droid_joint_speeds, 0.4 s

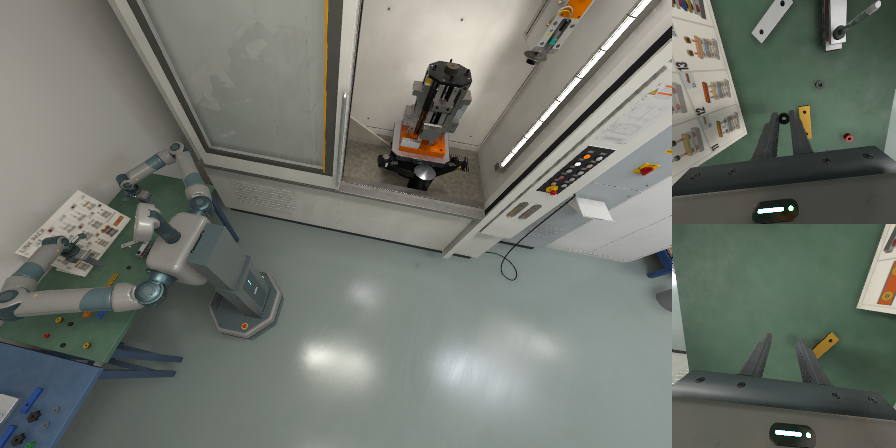R joints 102 53 -107 107 -86 81 -36, 581 -317 78, 0 0 -100, 100 -1 0, 46. L joints 109 25 -116 96 -75 71 -25, 625 114 99, 1 0 -100, -100 1 -1, 19. Torso joints 686. Base. Camera -731 395 1460, 5 -52 -85, -98 -18 5

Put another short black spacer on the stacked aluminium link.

[0.00, 0.00, 0.00, 0.00, 0.00, 0.00, 0.00, 0.64, 0.09, -0.35, 0.14, -0.03, 0.16, 0.06, 0.31, 0.93, -0.003, 0.000, 0.000, 0.000]
